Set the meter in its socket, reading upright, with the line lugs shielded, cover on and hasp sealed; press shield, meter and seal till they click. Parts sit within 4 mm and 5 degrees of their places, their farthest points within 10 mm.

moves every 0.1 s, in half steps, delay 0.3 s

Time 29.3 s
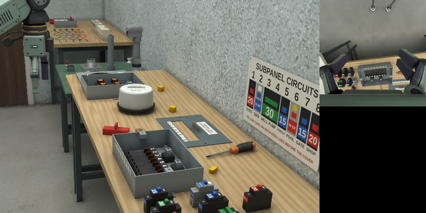C520 R418594522500600500483500598120e362575466

hold
B500501500
B501504500
B501509501
B502514501
B502518502
B503522502
B504526502
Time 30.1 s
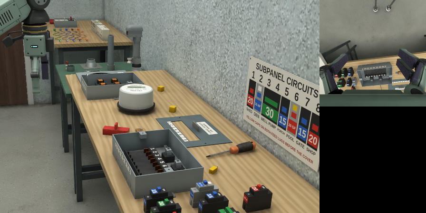C520 R418594524500600500483500598120e362575467

B504530502
B505533503
B505535503
B505538503
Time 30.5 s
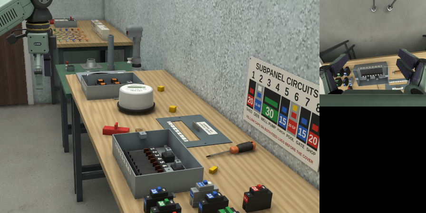C520 R418594533500600500482500598120e362575476

B505541503
B506544504
B506545504
B506546504
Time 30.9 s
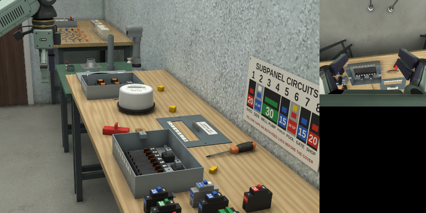C520 R417594549500600500481500598120e362575491

B507547504
B507547504
B507547504
B506547503
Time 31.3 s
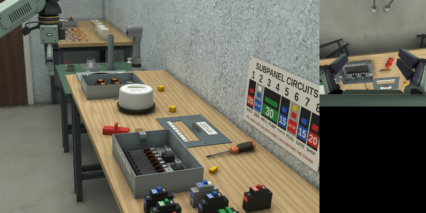C520 R416594568500600500480500598120e362575510

B506546503
B506544504
B506542504
B505540503
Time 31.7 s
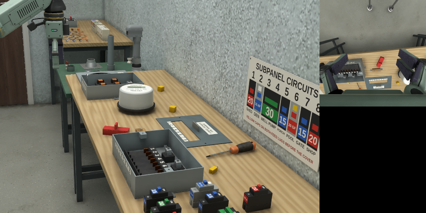C520 R415594589500600500479500598120e361575530

B505536503
B505534503
B504530503
B503527502
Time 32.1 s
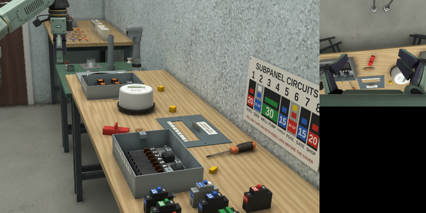C520 R414594608500600500478500598120e361575549

B503523502
B503519501
B502515501
B501511501
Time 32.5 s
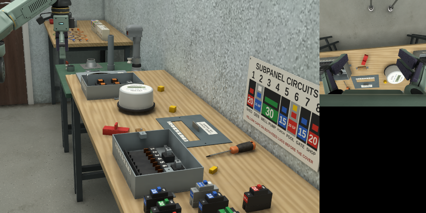C520 R413594622500600500477500597120e360575562

B501506501
hold
hold
hold
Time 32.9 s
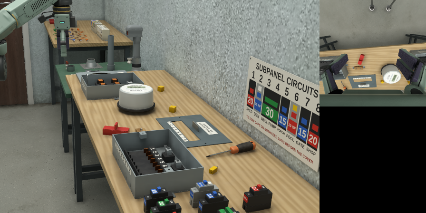C520 R412594629500600500477500597120e360575569

hold
hold
hold
R506506497500506500460
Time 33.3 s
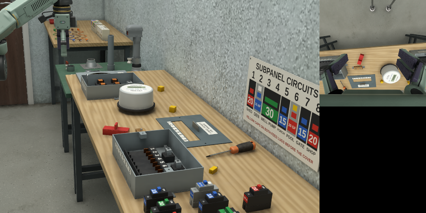C520 R412594629500600500477500597120e360575569

R513512496500514500460
R526526492500528500460e503506497
R536536491500540500460e509510497
R545546487500550500460e504506499
R553552485500558500460e501498501
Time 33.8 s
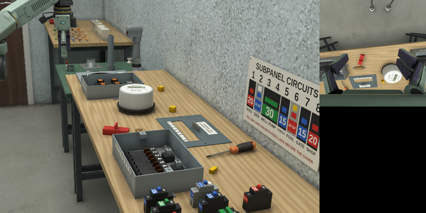C520 R413595629500600500481500598116e360575569

R553554482500560500460e508506500
R554556484499560499460e516512499
R554556484500560497460e516508502
R554554484500560497466
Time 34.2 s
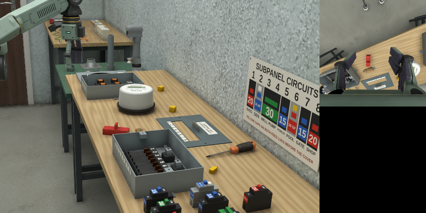C520 R422604626499600500515500599082e361576569

R554554484501562499500
R554554484500560500500
R554554484499560499500
R554554484499560499500e530518505
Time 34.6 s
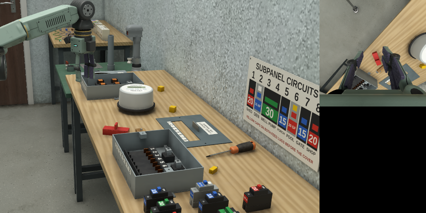C520 R433615623500600500555500584046e364577570

R555556482500562497500e537536501
R555556482501560499500
R554556484500560497500
R554554487499560499500
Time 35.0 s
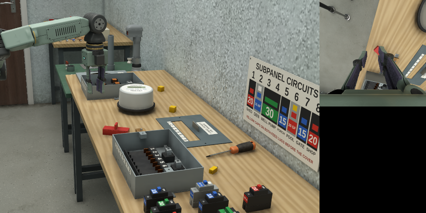C520 R444626620499600500584501553030e370579572

R551550487499556499500
R544544488500548500500
R531532489500534497500
R518520493500522497500
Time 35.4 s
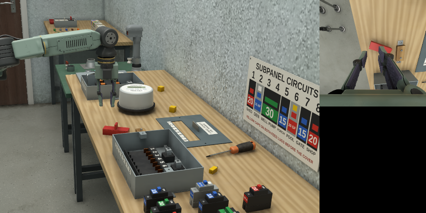C520 R455638616500600500599500514030e377584573

R509506497499510499500
hold
R500500500500500500500
hold
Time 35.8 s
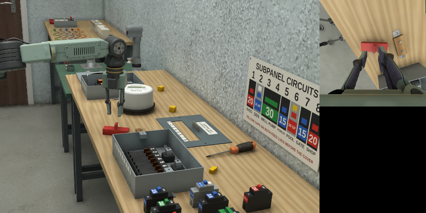C520 R462645614500600500599500488030e381586574

R500502500
R501512499
R501526499
R501544499
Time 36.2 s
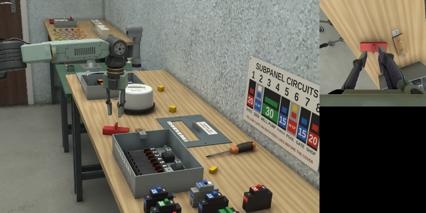C520 R462645614500600500599500486030e381586575

R503556500501498499500
R503552500
R500536500
R500518500
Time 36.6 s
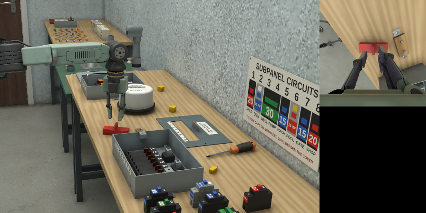C520 R463650614500600500599500486030e382588574

hold
hold
hold
R500498500500500500470
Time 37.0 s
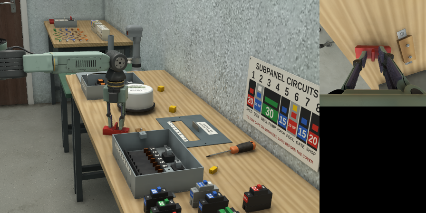C520 R463658614500600500599500487030e382592573

hold
hold
hold
hold
hold
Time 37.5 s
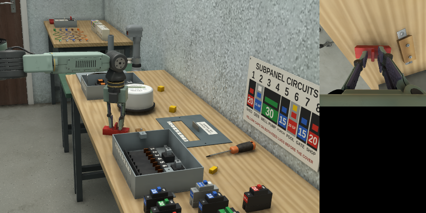C520 R463658614500600500599500487024e382592573

hold
hold
hold
hold
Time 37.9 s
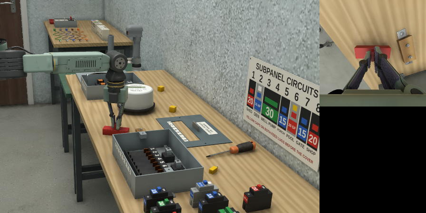C520 R463658614500600500599500487007e382592573

R500492500
R500478500
R500456506500498500500
R501430516500494500500
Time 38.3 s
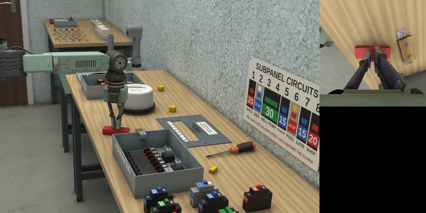C520 R463658614500600500599500487007e382592573

R501408535500486500500
R501398552499478501500
R502402571499470501500
R503416583500466500500
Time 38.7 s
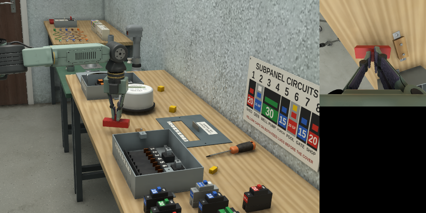C520 R463647616501600501599499490007e382589574

R506440595500460500500
R505466603500456500500
R504486608500456500500
R503496609500454500500
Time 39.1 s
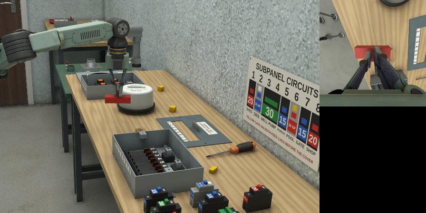C520 R464628631501600500599499511007e387580581

R504500608500454500500
R505502609501454501500
R505502612500454500500
R504500610501454499500
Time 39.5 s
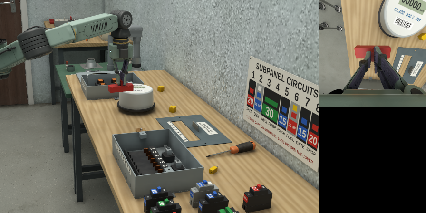C520 R464625653500600500591500542007e397579592

R504498610501454499500
R505500606501456499500
R504500610500454500500
R505500609500454500500
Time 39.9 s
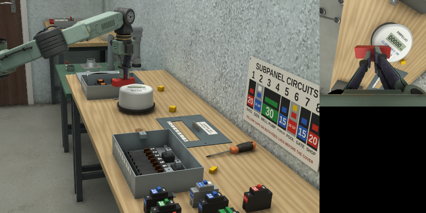C520 R465625676500600500572500569007e408580605

R504500610501454499500
R504502608501454499500
R504500610501454499500
R505500609501454499500
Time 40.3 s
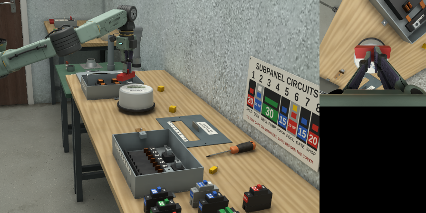C520 R466625698499600500546501589007e416582623

R504508610501454499500
R504520605500456497500
R504536605500456497500
R506552601501458499500
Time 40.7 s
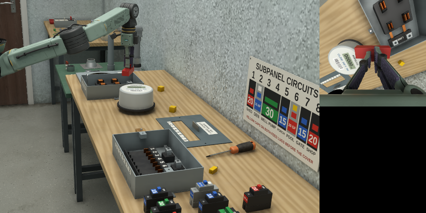C520 R467625720499600500515500599007e420585643

R504566591500462500500
R504572576501468499500
R505562557500476497500
R504544535501484499500
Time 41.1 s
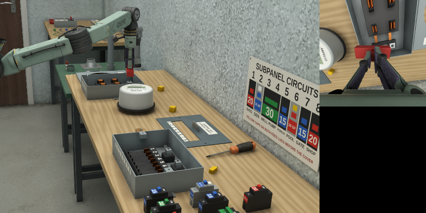C520 R468633741499600500484500599007e420590665

R503526520
hold
hold
hold
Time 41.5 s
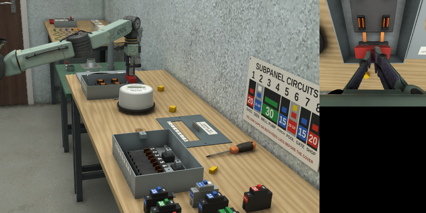C520 R468645752500600500469500595007e418597678

hold
hold
R500510500500498500500
R500522500
R500532500500498503500
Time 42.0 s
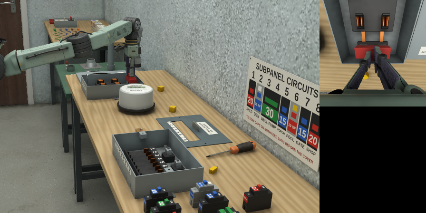C520 R468645752500600500469500595007e418597678

R500534500
R500536500
R500538500
R500534500
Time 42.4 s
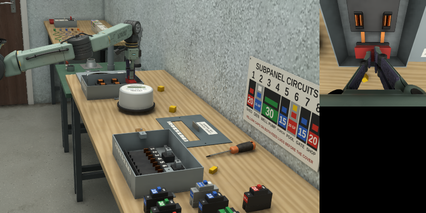C520 R469650752499600500468500595007e419599678

R500544500
hold
hold
R500536500
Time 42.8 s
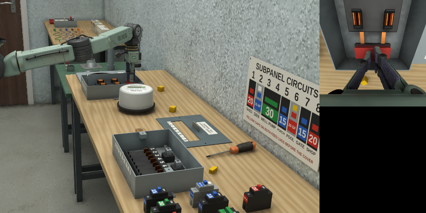C520 R469653752499600500468499595007e419601678

R500526500
R500516500
R500508500
R500506500
hold
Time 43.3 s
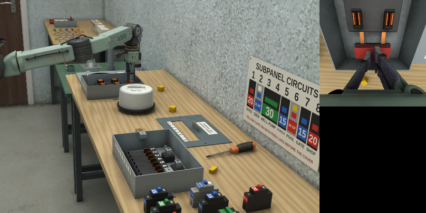C520 R469653752499600501468499595007e419601678

hold
R500500500
R500498500
hold
R500496500
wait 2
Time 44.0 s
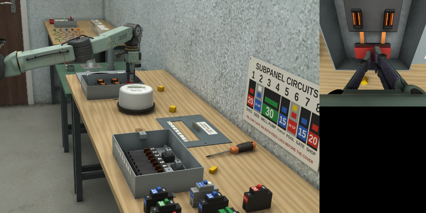C520 R469653752499600500468499595007e419601677

R500496500500500500517
hold
hold
hold
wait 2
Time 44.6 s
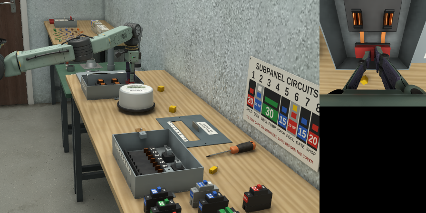C520 R469652752500600501468499595017e419601677

R499494499
R500482500
R500460500
R499438501
R499434501
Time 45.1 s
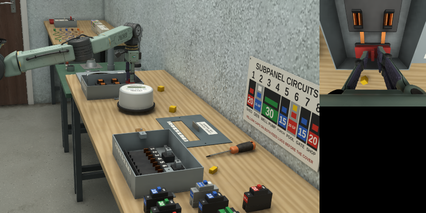C520 R469652752499600500468499595024e419601677

R500448500
R501470499
R500488500
hold
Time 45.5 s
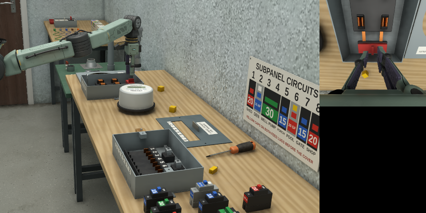C520 R468641753499600501468499595024e417596679

hold
hold
R502500490500504500540
R505498479500512500540
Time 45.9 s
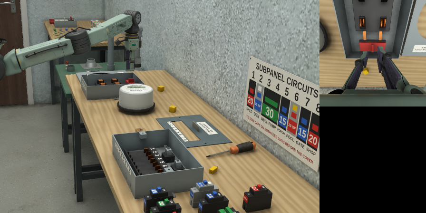C520 R468637752499600500468499595024e416594681

R506496458500522500540
R509494438500532500540
R513494421500542500540
R514494411499550501540
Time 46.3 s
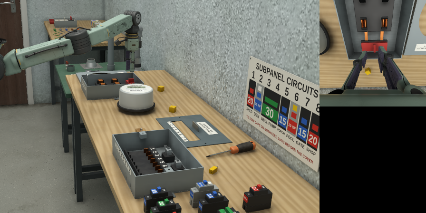C520 R469637750499600500473500596033e417594678

R514494408499550501540
R514494408500550500536
R514492405500552500500e501482415
R514492405500552500500
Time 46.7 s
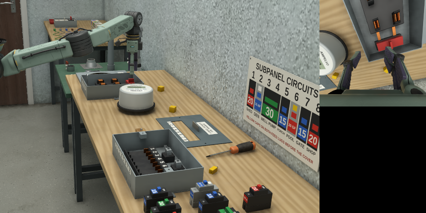C520 R471636733500600500503500600068e421592662

R514492408499550501500
R514494408499550501500
R514494405499550501500
R514494408500550500500
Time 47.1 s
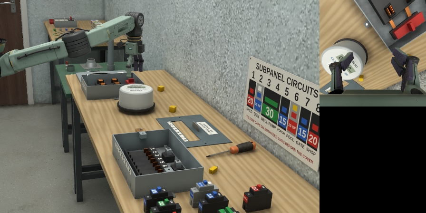C520 R474635714500600500538500592100e422589644

R513494415500546500500
R512494427500540500500
R508496451500526500500
R505496468500518500500
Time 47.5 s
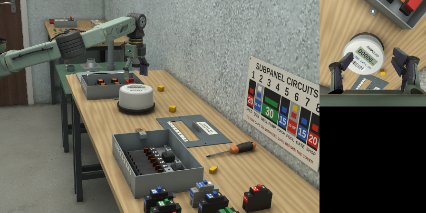C520 R477633696500600500568500573100e419587629

R500498486
R500500494499502501500
hold
hold
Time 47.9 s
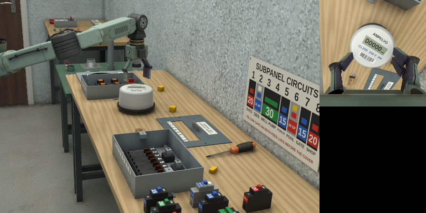C520 R479632686501600500580499560100e417586621

R501512501
R501526501
R501542501
R500546500
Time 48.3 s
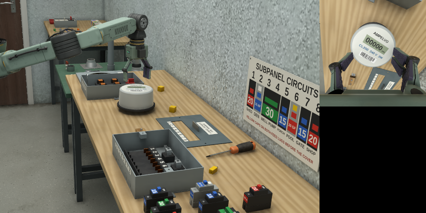C520 R479633686500600500580500559100e417585621

R500542500
R500532500500502500500
R500522500500506500500
R500516500500512500500
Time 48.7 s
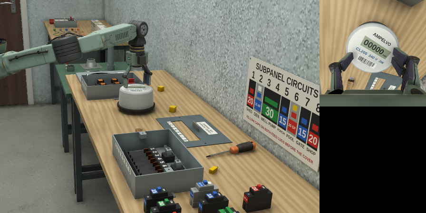C520 R479641686500600500580500560100e418589620

R503516500500526500500
R503516500500540500500
R501516499500550500500
R500516497501552501500
